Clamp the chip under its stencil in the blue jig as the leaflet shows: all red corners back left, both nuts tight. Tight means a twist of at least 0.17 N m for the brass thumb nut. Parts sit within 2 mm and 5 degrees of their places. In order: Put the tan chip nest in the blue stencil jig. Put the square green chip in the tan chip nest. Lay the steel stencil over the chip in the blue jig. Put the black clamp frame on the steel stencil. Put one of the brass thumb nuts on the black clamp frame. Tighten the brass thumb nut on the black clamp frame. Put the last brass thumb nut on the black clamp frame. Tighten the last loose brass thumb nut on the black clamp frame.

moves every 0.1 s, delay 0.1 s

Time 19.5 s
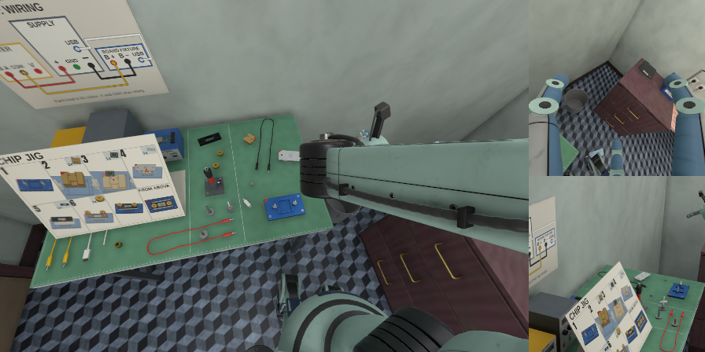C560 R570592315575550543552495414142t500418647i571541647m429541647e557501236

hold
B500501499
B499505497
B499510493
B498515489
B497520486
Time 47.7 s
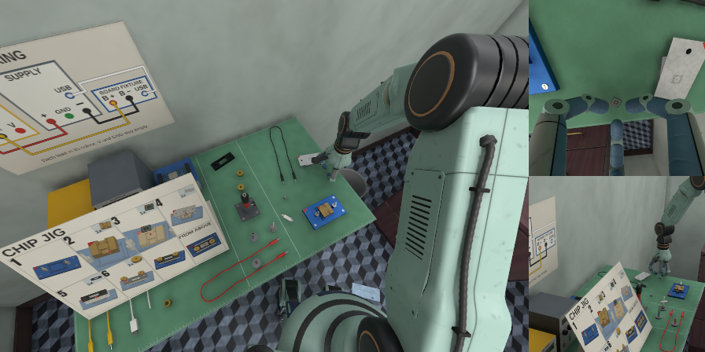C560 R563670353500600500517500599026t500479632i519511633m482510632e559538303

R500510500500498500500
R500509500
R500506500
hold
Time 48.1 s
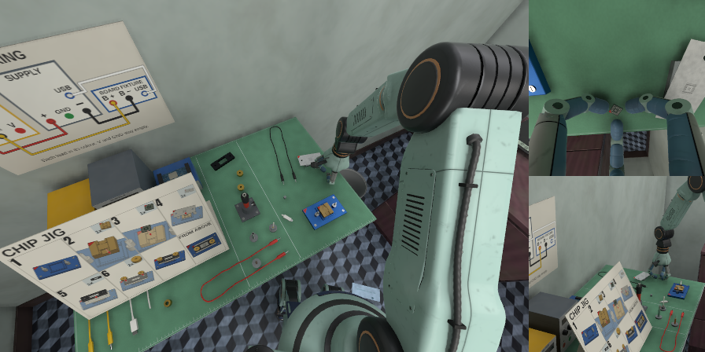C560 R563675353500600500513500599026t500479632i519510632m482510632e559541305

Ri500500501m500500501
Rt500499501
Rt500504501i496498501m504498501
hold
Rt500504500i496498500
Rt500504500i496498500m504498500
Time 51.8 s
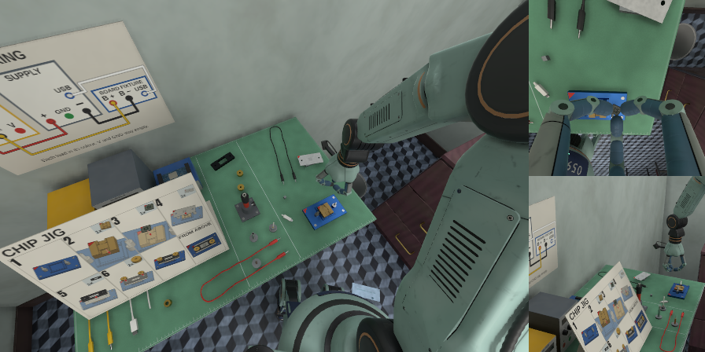C560 R557653330501600500600499500013t500485632i513507632m488507632e556518283

R496504481500535500500
R496507481499535500500
R495511481499535500500
R496518483500531500500
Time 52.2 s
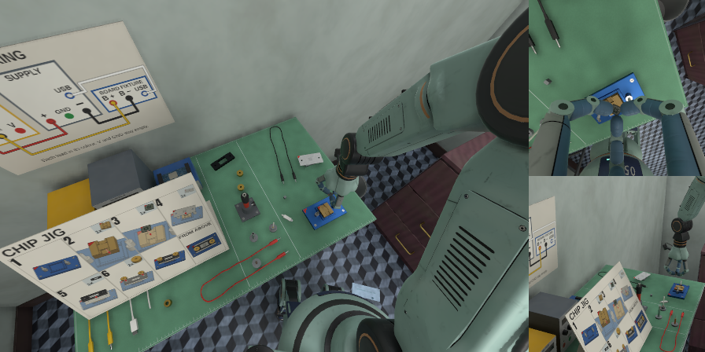C560 R555656320500600500582500442013t500485632i513507632m488507632e555517281

R497524485500527500500
R497524489500520500500
R498519493500513500500
R499510496500507500500
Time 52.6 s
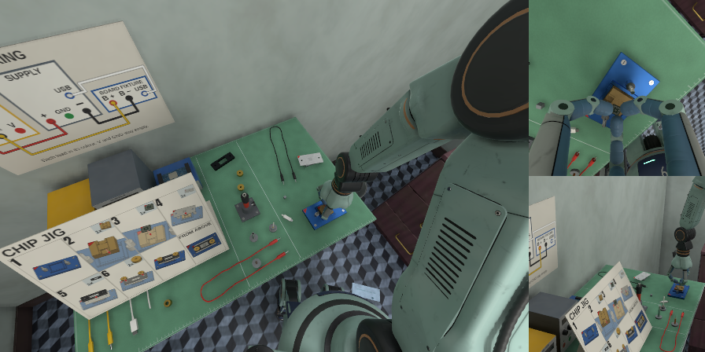C560 R554664314500600499554499416013t500485632i513507632m488507632e554521286

R500503499
hold
hold
hold
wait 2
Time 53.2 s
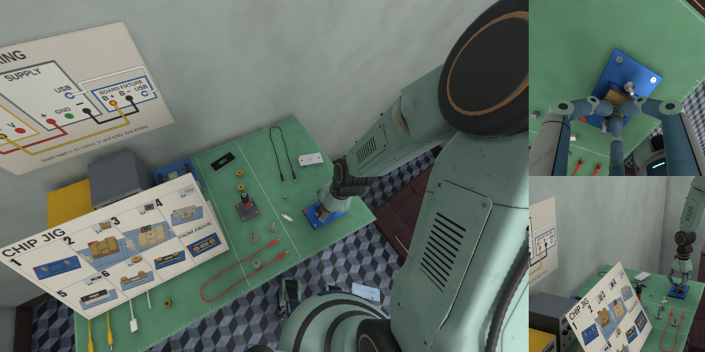C560 R553667313500600500547500412013t500485632i513507632m488507632e554522288

R500502500
R500503501
R501504501
R501504501
hold
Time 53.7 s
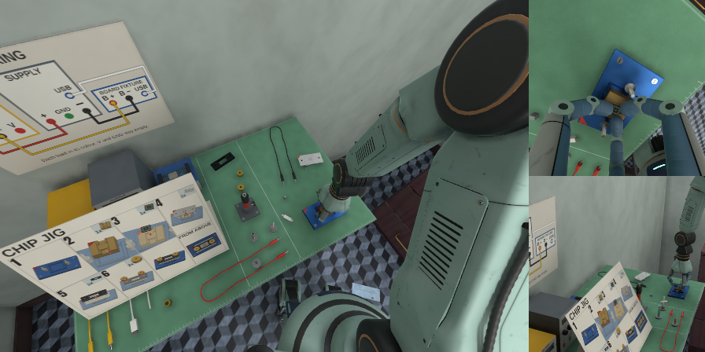C560 R553669313500600499547500412013t500485632i513507632m488507632e554523289

hold
Ri497498499m504499498
Rt500501500i499499500m501500500
Rt500499500i501501500m499500500
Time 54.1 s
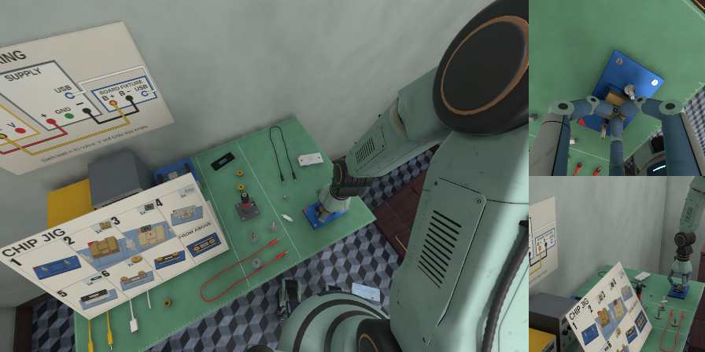C560 R553669313500600500547500412013t500485632i513507632m488507632e554523290

Rt500496500i503502500m497502500
hold
hold
Rm498501501
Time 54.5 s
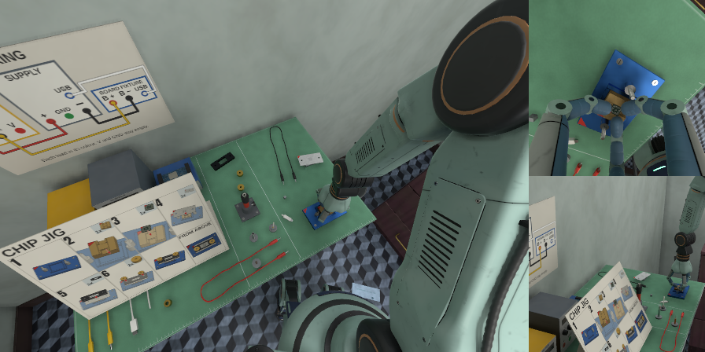C560 R553669313500600500547500412017t500482632i514508632m486508632e554523290

Ri502501501
Rm498501501
hold
R500499500i502501501
R500493500
R500486500i501500500
R499481500
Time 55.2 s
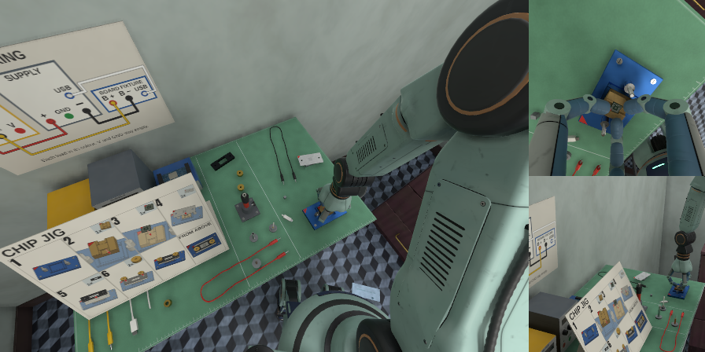C560 R553668313500600499547500412022t500481632i517509632m484509632e554523288

R499480500
R500483500
R500487500
R500493500
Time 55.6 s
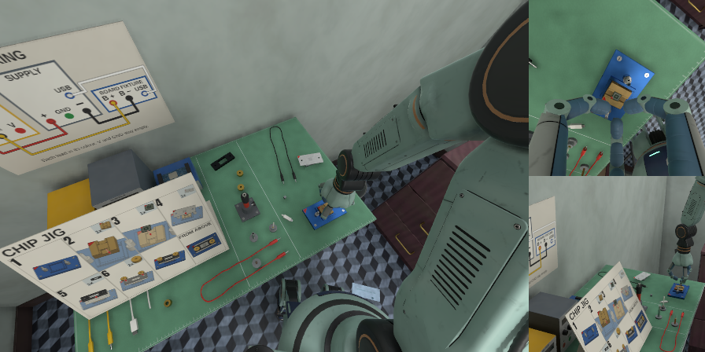C560 R553659313500600500547500412022t500481632i517509632m484509633e554517281

hold
hold
R498497509501494500500t500494500i505504500m495503500
R496494519502487500500t500486503i515510506m484509506
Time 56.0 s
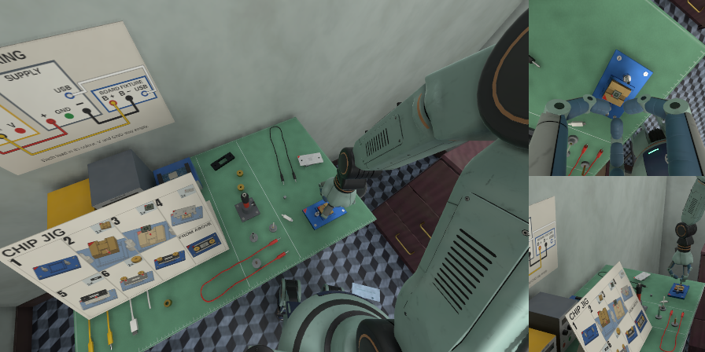C560 R553658313500600500547500412022t500481632i517509632m484509633e554516280

R493493531504479500500t500483507i516510508m484509508
R491493540507473500500
R490494545510469500500
R490496546511468499500t500496502
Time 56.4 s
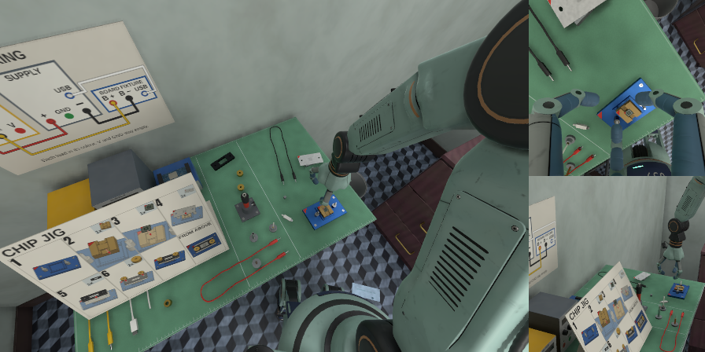C560 R550655329499600508575506434058t500464639i533519640m468518640e553517281

R490498546511468498500t500499501
R490501546509468497500
R490504548502468497500t500501499
R490507546494469497500t500499500
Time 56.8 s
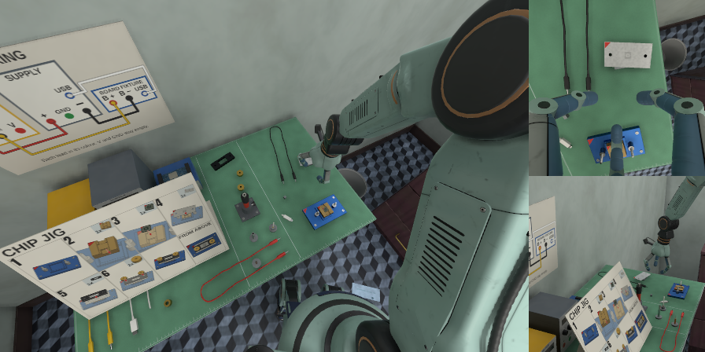C560 R545654350496598519597508479060t500462640i533520640m467519641e552521287

R491512540491473497500
R493515531490479498500
R495516521492485499500
R497515513495491500500
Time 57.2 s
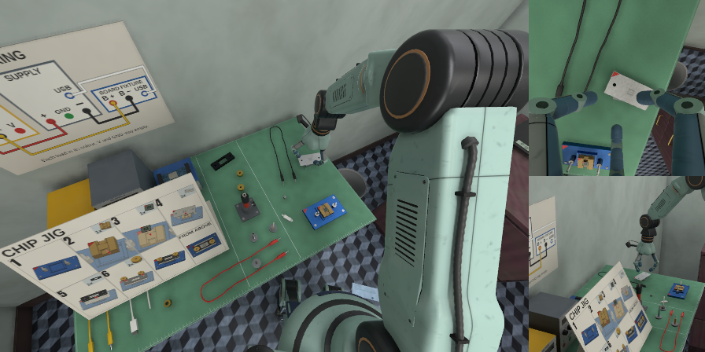C560 R541660365495600502599504515061t500461640i534520640m467519641e550535301

R499509506498496500500
hold
hold
hold
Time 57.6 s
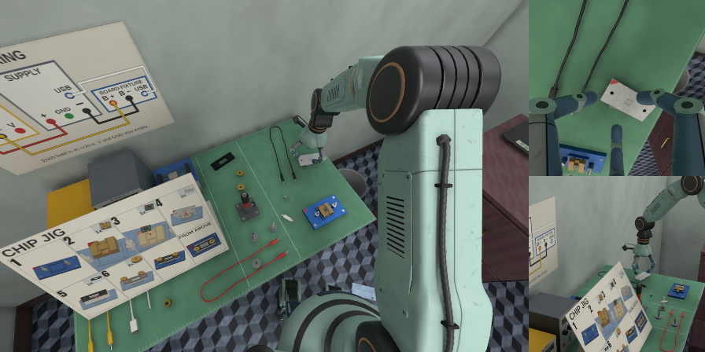C560 R541663368496600499598505521061t500461640i534520640m467519641e549542306

hold
R500508500
R501516501499500501500
R501519501
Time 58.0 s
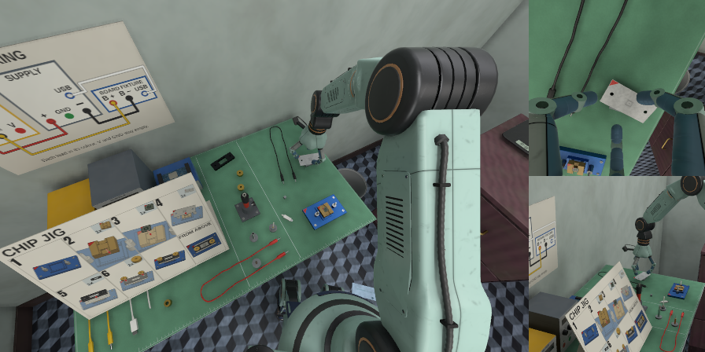C560 R541665368495600499598505521061t500461640i534520640m467519641e549542306

R501517501
R500513500
R500509499
R500505498
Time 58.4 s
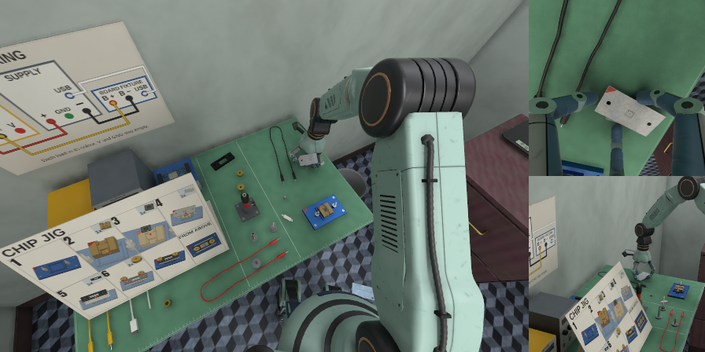C560 R541672368495600498598506521061t500461640i534520640m467519641e549547309

R501501497
R501501495
R501501495i499500500m499501500
hold
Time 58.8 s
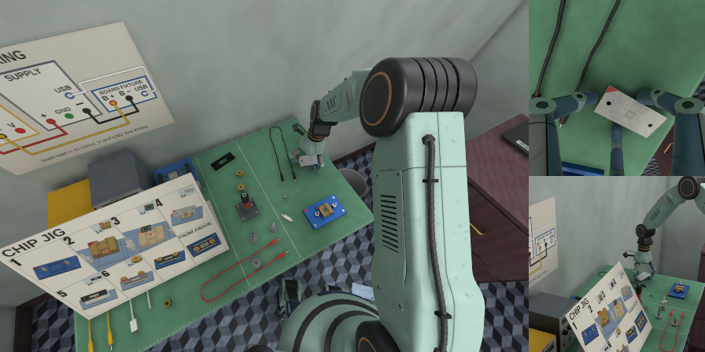C560 R542672367495600499598505521061t500461640i534519640m468519640e549547309

hold
hold
Rt500504496i494497494m504498494
Rt500505494i495497494
Ri495497494m504498494
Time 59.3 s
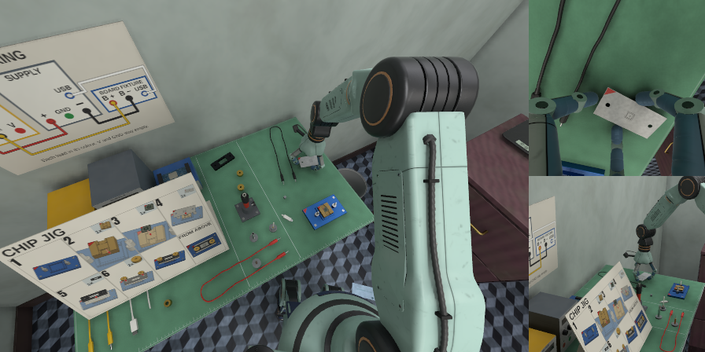C560 R542672366495600498598505521055t500464638i531518637m469518637e549547309

Ri501501501m499500501
Rt500501499m498501503
Rt500502498
Rt500501502i496498497m504498497
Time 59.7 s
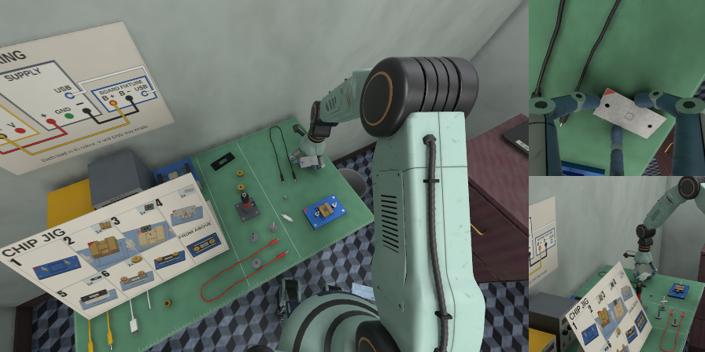C560 R542672366495600498598506521053t500467634i531518636m469518637e549547309

Rt500498504i495497497m505497496
Rt500498503i495497496m505497496
Rt500500501
Rt500501499m503499498
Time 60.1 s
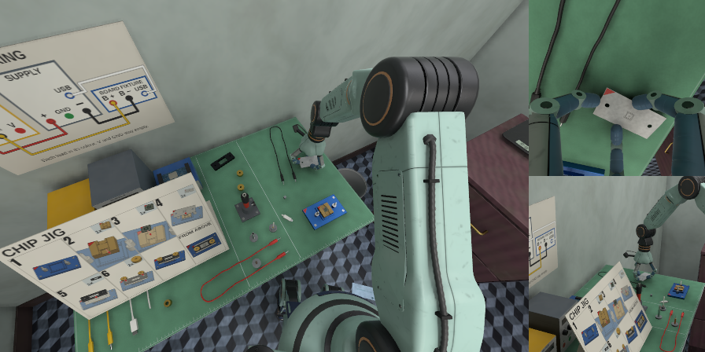C560 R542672366495600498598506521048t500466637i527515633m473515633e549547309

Rt500501497i501501500m500501500
Rt500501497
Ri501502500m499501500
R500499500t500501498m499501500
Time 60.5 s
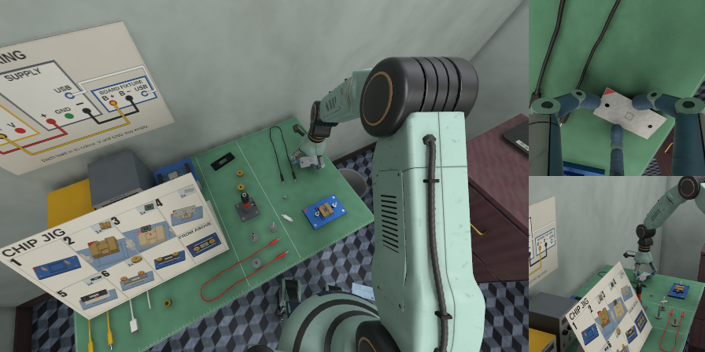C560 R542672366495600498598506521048t500467634i528515633m473516633e549547309

R500498500
hold
R500498500
R500497500
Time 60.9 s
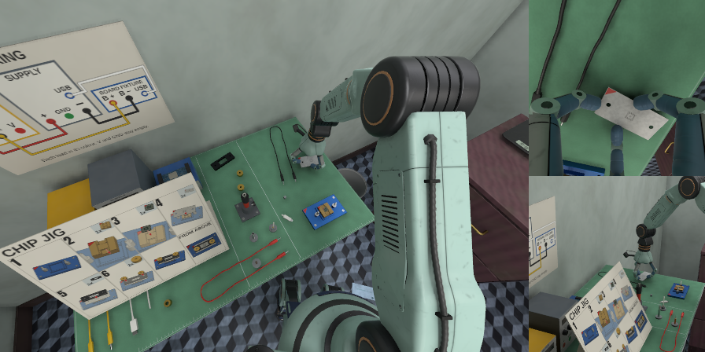C560 R542672366495600498598506521048t500468632i528517633m472516633e549546309

R500496500
R500495500i499500500
R500495500i499499500
R500496500
